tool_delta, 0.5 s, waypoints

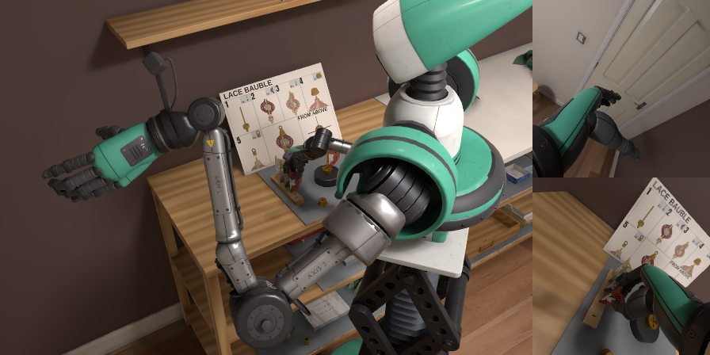R 31 987 1313, -7 100 5, -49 -8 87, 11, tips 15 33 124, 24 61 126, 6 58 124, -10 40 66, -22 39 60. L -327 434 663, -83 31 46, 45 -10 89, 96, tips 15 12 123, 21 -106 124, 4 -106 125, -13 -107 122, -28 -104 102. Base. Camera 1875, -4 60 80, 100 6 0

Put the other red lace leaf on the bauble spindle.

R500501501501500500489t500508500i500490499m501494501r500500500l500500500 L500500501 B500500500
